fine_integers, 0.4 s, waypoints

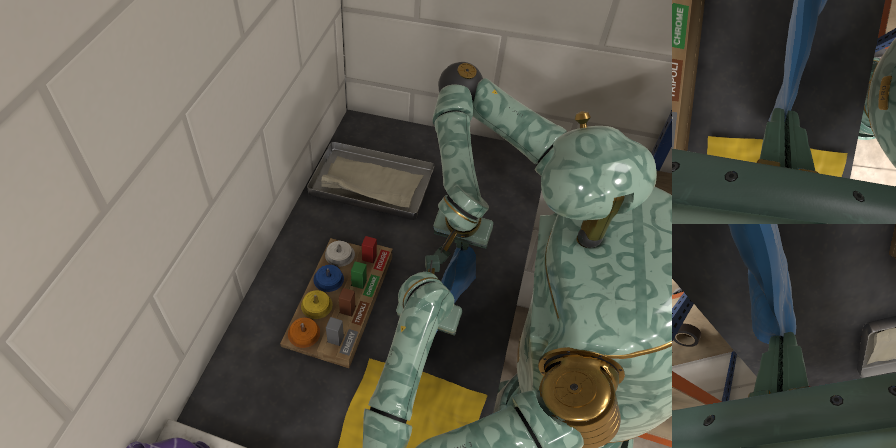R 313 -161 931, -5 -34 -94, 99 -14 0, 2. L 346 48 931, -4 -38 -92, -99 14 -1, 2. Base. Camera 308 688 1987, 21 -61 -77, -96 -27 -5
31272,-16139,93066,21839,18963,-3874,197,34571,4768,93102,18512,-21369,3788,227,0,0,0

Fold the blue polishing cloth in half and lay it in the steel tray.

31588,-16224,95805,21837,18940,-3921,0,34789,4647,95887,18499,-21360,3773,0,-1,-7,1
